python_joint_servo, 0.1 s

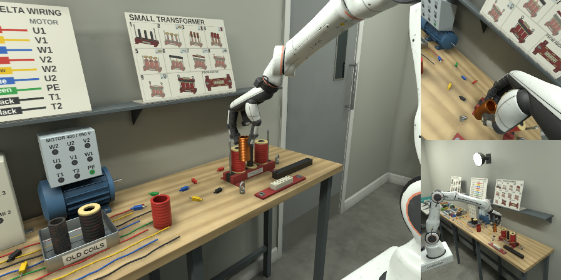R joints 14 10 103 19 44 -60, 661 -55 1043, 0 1 -100, 96 28 0, 30, tips 21 39 176, 34 91 178, 8 90 178, -14 60 80, -31 59 73. Torso joints 496. Camera -58 477 1300, 84 -47 -27, -49 -87 -4
arm.servo_j([0.237, 0.169, 1.804, 0.327, 0.765, -1.052])
arm.gripper.move(0.030)
arm.move_thumb(0.021, 0.039, 0.176)
arm.move_index(0.034, 0.091, 0.178)
arm.move_middle(0.008, 0.090, 0.178)
arm.move_ring(-0.014, 0.060, 0.080)
arm.move_little(-0.031, 0.059, 0.073)
torso.move(0.496)

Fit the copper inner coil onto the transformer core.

arm.servo_j([0.280, 0.211, 1.674, 0.239, 0.855, -1.008])
arm.gripper.move(0.015)
arm.move_thumb(0.023, 0.063, 0.169)
arm.move_index(0.032, 0.078, 0.175)
arm.move_middle(0.008, 0.080, 0.174)
arm.move_ring(-0.015, 0.061, 0.080)
